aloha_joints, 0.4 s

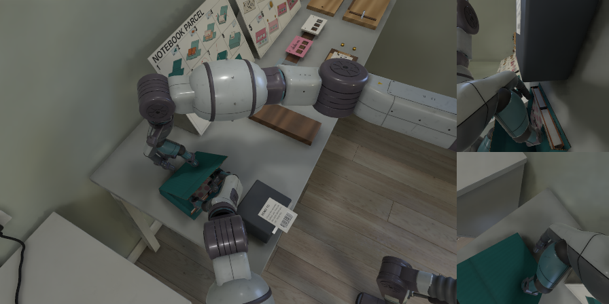R joints 121 8 -79 49 79 -94 26, 897 20 63, -57 -14 -81, 79 19 -59, 47, tips 21 12 153, 21 104 155, 9 54 93. L joints 77 38 -41 111 65 -52 -71, 800 41 42, 77 -17 -62, 20 98 -2, 54, tips 17 -7 153, 20 -109 154, 9 -54 91. Torso joints 286. Base. Camera 575 375 836, 24 -49 -84, -89 -45 1
[1.349, 0.662, -0.719, 1.935, 1.129, -0.910, -1.232, 0.46, 0.017, -0.007, 0.153, 0.020, -0.109, 0.154, 0.009, -0.054, 0.091, 2.115, 0.143, -1.381, 0.847, 1.383, -1.634, 0.451, 0.40, 0.021, 0.012, 0.153, 0.021, 0.104, 0.155, 0.009, 0.054, 0.093, 0.286, 0.000, 0.000, 0.000]

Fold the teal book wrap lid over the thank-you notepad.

[1.389, 0.671, -0.718, 1.955, 1.147, -0.995, -1.162, 0.45, 0.021, -0.007, 0.154, 0.021, -0.108, 0.155, 0.009, -0.054, 0.091, 2.113, 0.148, -1.380, 0.866, 1.381, -1.635, 0.463, 0.40, 0.021, 0.011, 0.153, 0.021, 0.104, 0.155, 0.008, 0.054, 0.093, 0.286, 0.000, 0.000, 0.000]
